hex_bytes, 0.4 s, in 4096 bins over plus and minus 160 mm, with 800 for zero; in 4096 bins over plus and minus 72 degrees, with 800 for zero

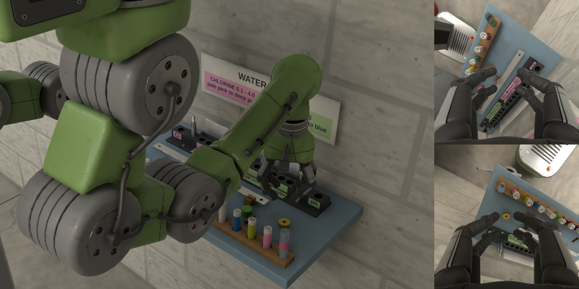R 138 634 827, 2 100 9, -98 0 21, 22, tips 18 -19 147, 18 19 147, -18 19 147, -18 -19 147. L -136 615 1132, 0 100 0, 21 0 98, 34, tips 18 26 147, 18 -25 146, -18 -25 146, -18 25 147. Base. Camera 770, 0 54 84, 100 -1 0

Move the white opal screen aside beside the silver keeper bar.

8117DF8067FC7FE800D328008008008008008008008008008008008007E07EB7F17FE804800BA48008008008008008008008008008008008007EE929800
